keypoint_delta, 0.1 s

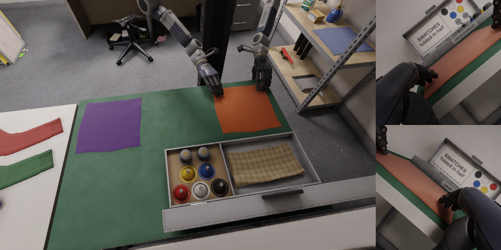R 126 655 611, 24 82 -52, 34 -57 -74, 96, tips 15 -12 123, 21 106 124, 4 106 126, -12 107 122, -28 104 102. L 329 655 641, -5 82 -57, 8 58 81, 96, tips 15 12 123, 21 -106 124, 4 -106 125, -13 -106 122, -28 -104 102. Base. Camera 638, -1 84 54, 100 1 0

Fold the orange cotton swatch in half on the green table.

R500502500t500500500i500500500m500500500r500500500l500500500 L501502500t500500500i500501500m500500500r500500500l500500500 B500500500
